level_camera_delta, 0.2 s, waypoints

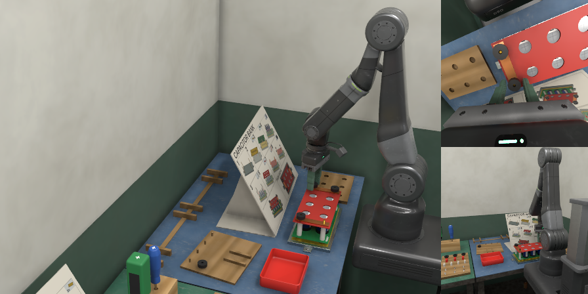R 320 889 1582, 0 100 0, -57 0 -82, 36. Base. Camera 1766, 1 43 90, 100 -2 0

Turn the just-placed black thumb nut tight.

R500500500500500500464 B500500500
